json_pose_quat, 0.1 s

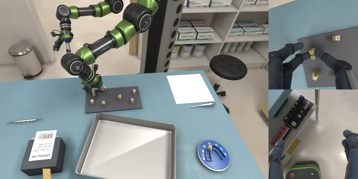R 582 -231 40, 49 0 -87, -2 -100 -2, 126, tips 0 -75 146, 12 74 147, -12 74 147. L 632 151 42, -14 -32 -94, -56 81 -19, 16, tips 0 12 145, 12 -30 146, -12 -12 147. Base. Camera 923 680 703, -50 -44 -75, -69 73 3
{"right": {"position": [0.582, -0.231, 0.040], "rotation": [0.005, -0.968, 0.012, -0.252], "gripper": 0.126, "thumb": [0.000, -0.075, 0.146], "index": [0.012, 0.074, 0.147], "middle": [-0.012, 0.074, 0.147]}, "left": {"position": [0.632, 0.151, 0.042], "rotation": [0.115, 0.280, -0.944, 0.134], "gripper": 0.016, "thumb": [0.000, 0.012, 0.145], "index": [0.012, -0.030, 0.146], "middle": [-0.012, -0.012, 0.147]}, "base": [0.000, 0.000, 0.000]}

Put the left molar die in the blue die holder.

{"left": {"position": [0.633, 0.151, 0.053], "rotation": [0.097, 0.277, -0.945, 0.143], "gripper": 0.001, "thumb": [0.000, 0.008, 0.144], "middle": [-0.012, -0.004, 0.145]}}
